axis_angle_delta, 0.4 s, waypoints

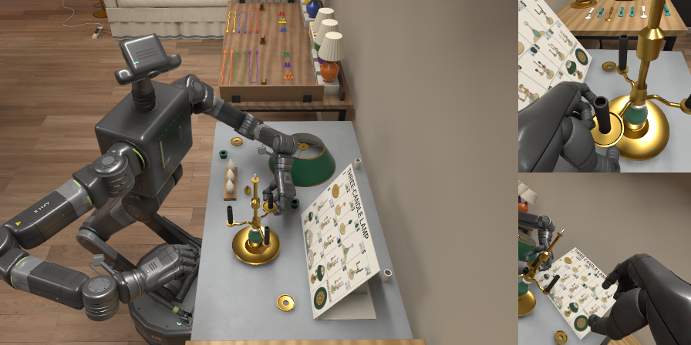R 323 -374 341, 36 54 -76, 42 64 65, 28, tips 15 17 124, 15 76 126, 7 44 74, -10 41 66, -21 39 59. L 395 47 133, -36 -36 -86, -73 68 2, 37, tips 15 -11 114, 15 -83 115, 6 -43 73, -10 -41 62, -22 -40 56. Base. Camera 681 -864 1197, -24 69 -69, 94 33 0

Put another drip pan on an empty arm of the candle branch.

right position: 0.0 0.0 0.0; gripper: 2.7; thumb: 0.0 0.0 0.0; index: 0.0 0.0 0.0; middle: 0.0 0.0 -0.1; ring: 0.0 0.0 0.0; little: 0.0 0.0 0.0
left position: -0.1 0.5 9.3; rotation: -0.48 -0.18 0.86 0.3; gripper: 3.7; thumb: 0.0 0.0 -0.1; index: 0.0 0.1 -0.1; middle: 0.0 0.0 0.2; ring: 0.0 0.0 0.3; little: 0.1 0.0 0.3
base: 0.0 0.0 0.0
